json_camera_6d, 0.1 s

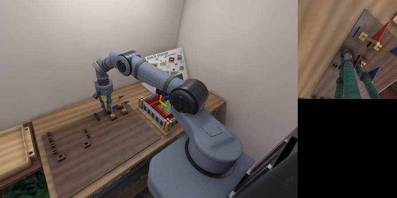R -272 59 971, -6 78 62, 92 -20 34, 31. Base. Camera 719, 6 -77 -63
{"arm": {"position": [-0.272, 0.059, 0.971], "rotation": [-0.390, -0.594, 0.704, 0.919, -0.202, 0.338], "gripper": 0.031}, "base": [0.000, 0.000, 0.000]}

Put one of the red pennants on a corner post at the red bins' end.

{"arm": {"position": [-0.271, 0.059, 0.971], "rotation": [-0.390, -0.594, 0.704, 0.919, -0.202, 0.339], "gripper": 0.019}, "base": [0.000, 0.000, 0.000]}
